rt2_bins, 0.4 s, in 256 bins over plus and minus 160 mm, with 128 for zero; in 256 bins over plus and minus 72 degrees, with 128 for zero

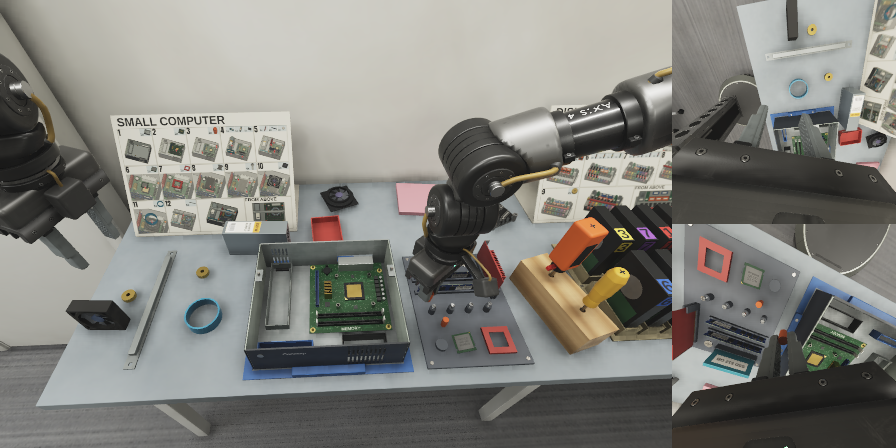R 440 -189 131, 0 0 -100, -59 81 0, 11. L 430 309 306, 0 0 -100, 93 -37 0, 44. Base. Head -3 47. Camera 130 -4 650, 68 -4 -73, -5 -100 0

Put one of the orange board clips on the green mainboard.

0 126 200 128 127 128 166 255 128 128 128 128 128 128 152 128 128 128 128 128
